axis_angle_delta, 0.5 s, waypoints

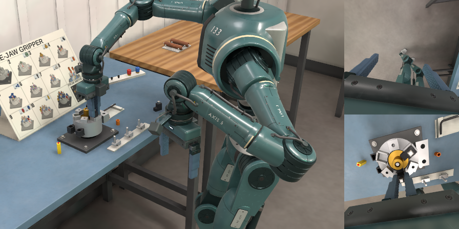R 507 -52 114, 0 0 -100, -58 -82 0, 15. L 232 420 238, -1 -1 -100, 58 -82 0, 110. Base. Camera 273 1456 945, -2 -87 -48, -100 1 3

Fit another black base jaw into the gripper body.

right position: 0.0 0.0 0.1; gripper: 3.0
base: 0.0 0.0 0.0
